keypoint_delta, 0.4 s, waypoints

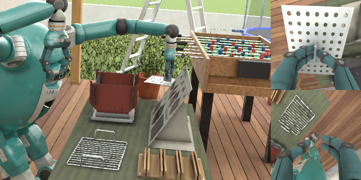R -252 374 1405, 0 100 0, -75 0 -66, 24, tips 0 -21 145, 12 20 146, -12 20 146. L 207 541 2096, 0 100 1, -32 1 -95, 0, tips 0 7 145, 12 -10 146, -12 -9 146. Base. Camera 708, 2 29 96, 100 -7 0

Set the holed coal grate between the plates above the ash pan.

R499500500504500502498500496t500500500i500499500m500500500 L461437507495501502505501497t500476486i500519491m500519491 B500500500
